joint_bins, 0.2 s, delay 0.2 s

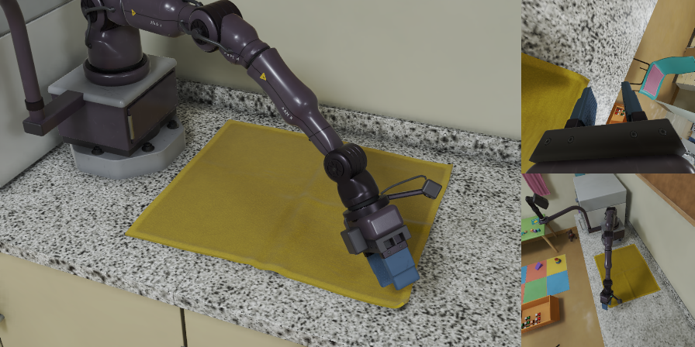R joints 21 78 0 45 -10 19 -58, 630 -261 74, 57 -29 -77, 52 -61 60, 41. Camera 736 -1014 750, -33 76 -56, 92 39 -1

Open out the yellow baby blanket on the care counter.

134 98 132 183 131 119 128 112
